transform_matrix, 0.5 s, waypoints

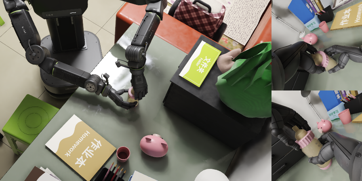R 615 274 65, -3 98 -21, 100 3 1, 49, tips 12 9 104, 18 70 105, 4 71 105, -10 71 102, -23 66 92. L 615 277 123, -1 0 -100, -100 -6 1, 49, tips 13 -8 105, 18 -70 105, 3 -68 105, -10 -61 102, -23 -63 92. Camera 1162 41 1370, -40 17 -90, 21 97 10
right matrix: -0.015 0.999 -0.029 0.615 0.209 0.032 0.977 0.274 0.978 0.009 -0.209 0.065; gripper: 0.049; thumb: 0.012 0.009 0.104; index: 0.018 0.070 0.105; middle: 0.004 0.071 0.105; ring: -0.010 0.071 0.102; little: -0.023 0.066 0.092
left matrix: 0.063 -0.998 -0.015 0.615 -0.998 -0.063 0.002 0.277 -0.003 0.014 -1.000 0.123; gripper: 0.049; thumb: 0.013 -0.008 0.105; index: 0.018 -0.070 0.105; middle: 0.003 -0.068 0.105; ring: -0.010 -0.061 0.102; little: -0.023 -0.063 0.092

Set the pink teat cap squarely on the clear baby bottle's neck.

right matrix: -0.014 1.000 -0.028 0.615 0.209 0.031 0.977 0.275 0.978 0.007 -0.209 0.065; gripper: 0.034; thumb: 0.014 0.044 0.095; index: 0.017 0.051 0.102; middle: 0.004 0.059 0.103; ring: -0.010 0.066 0.101; little: -0.024 0.065 0.092
left matrix: -0.792 -0.611 0.000 0.616 -0.611 0.792 -0.001 0.277 0.000 -0.001 -1.000 0.123; gripper: 0.036; thumb: 0.013 -0.012 0.105; index: 0.017 -0.068 0.105; middle: 0.003 -0.067 0.105
